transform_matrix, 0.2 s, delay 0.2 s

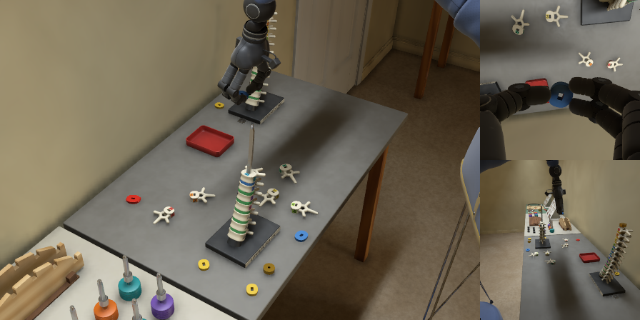R 730 -258 318, 14 -6 -99, 61 79 4, 22, tips 0 -23 159, 15 20 159, -15 23 160. Base. Camera 597 1093 1183, 8 -78 -62, -99 -11 0
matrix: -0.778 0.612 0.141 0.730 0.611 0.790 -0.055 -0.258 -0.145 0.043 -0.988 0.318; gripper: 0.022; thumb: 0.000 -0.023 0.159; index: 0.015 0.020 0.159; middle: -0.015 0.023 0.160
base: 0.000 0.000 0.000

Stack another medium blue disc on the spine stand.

matrix: -0.912 0.385 0.144 0.717 0.386 0.922 -0.021 -0.173 -0.141 0.037 -0.989 0.370; gripper: 0.007; thumb: 0.000 -0.017 0.156; index: 0.015 0.019 0.159; middle: -0.015 0.017 0.158
base: 0.000 0.000 0.001
